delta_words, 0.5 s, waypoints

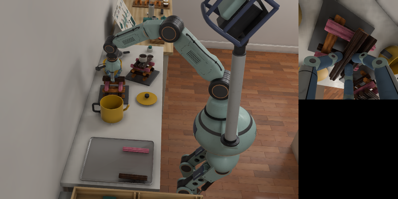R -161 1057 1505, 0 98 21, -2 -21 98, 19, tips 0 -22 146, 13 9 145, -13 9 146. Base. Camera 2036, 3 63 78, 100 -5 0

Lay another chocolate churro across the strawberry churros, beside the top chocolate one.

R down 10 tipaway 0 open 12t500498500i507503501m492503501 B500500500
